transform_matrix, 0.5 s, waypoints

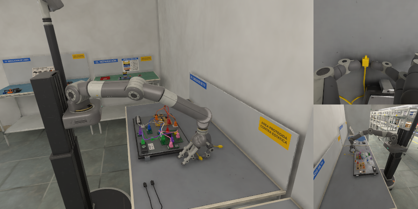R 717 -290 4, -6 0 -100, -99 -9 6, 24, tips 0 -25 157, 30 123 158, 0 23 160, -30 125 157. Base. Camera 302 -1188 739, 18 92 -36, 98 -21 -6
matrix: 0.087 -0.994 -0.062 0.717 -0.996 -0.087 0.002 -0.290 -0.007 0.061 -0.998 0.004; gripper: 0.024; thumb: 0.000 -0.025 0.157; index: 0.030 0.123 0.158; middle: 0.000 0.023 0.160; ring: -0.030 0.125 0.157
base: 0.000 0.000 0.000

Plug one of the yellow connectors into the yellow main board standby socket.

matrix: 0.086 -0.994 -0.063 0.716 -0.996 -0.087 0.001 -0.290 -0.006 0.063 -0.998 0.000; gripper: 0.016; thumb: 0.000 -0.021 0.158; index: 0.030 0.126 0.157; middle: 0.000 0.018 0.160
